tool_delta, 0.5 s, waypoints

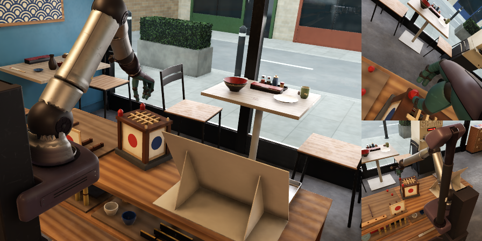R -146 506 1428, 0 100 0, 61 0 79, 30, tips 15 24 124, 23 69 125, 6 70 125, -10 40 66, -21 39 60. Base. Camera 1580, 2 39 92, 100 -5 0

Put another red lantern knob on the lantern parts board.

R491496524501500500499t500501500i500500500m500500500l500500500
